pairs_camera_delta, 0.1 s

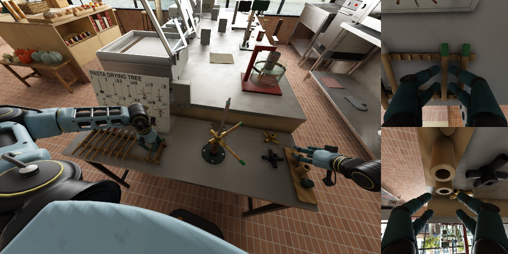R 497 109 558, 3 -9 100, -100 -3 2, 45, tips 18 -31 131, 19 31 131, -19 30 131, -19 -30 131. L -193 96 635, 0 63 78, 97 18 -14, 14, tips 19 15 132, 19 -16 131, -19 -16 131, -19 16 131. Base. Camera 1372, 0 -63 -78

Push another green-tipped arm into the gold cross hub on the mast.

R: position x=+0 y=+0 z=+0 grip=-1 thumb thumb_x=+0 thumb_y=+0 thumb_z=+0 index index_x=+0 index_y=+0 index_z=+0 middle middle_x=+0 middle_y=+0 middle_z=+0 ring ring_x=+0 ring_y=+0 ring_z=+0 | L: position x=+0 y=+5 z=+6 rotation rx=+0.1 ry=+0.0 rz=-0.1 grip=-14 thumb thumb_x=+0 thumb_y=-6 thumb_z=+0 index index_x=+0 index_y=+6 index_z=+0 middle middle_x=+0 middle_y=+6 middle_z=+0 ring ring_x=+0 ring_y=-5 ring_z=+0 | base forward=+0 left=+0 turn_left=+0.0
